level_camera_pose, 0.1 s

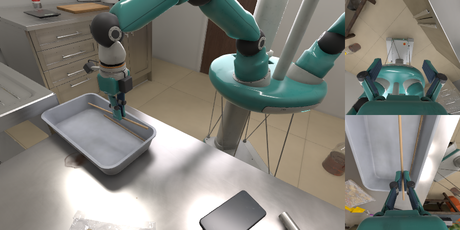R -136 357 463, 0 100 0, 48 0 88, 4. L 551 186 448, 0 100 0, -98 0 -20, 96. Camera 465, 4 61 79, 100 -6 0
R466589366500600500548500588004 L638546362500600500402500480096

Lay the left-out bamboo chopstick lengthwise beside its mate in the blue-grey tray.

R461592371500600500558500581000
